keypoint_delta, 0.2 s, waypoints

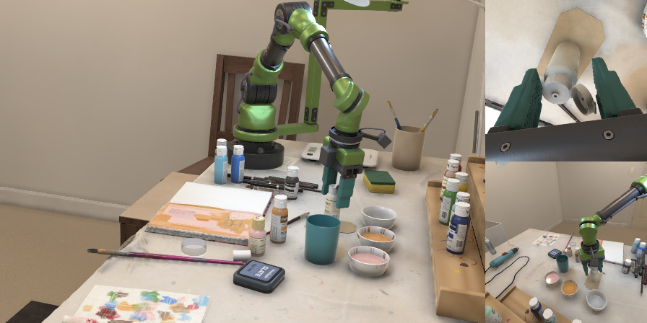R 226 453 1215, -3 99 12, 37 12 -92, 54. Camera 527, 2 30 95, 100 -5 0

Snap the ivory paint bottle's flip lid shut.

R498497508505507484505496483
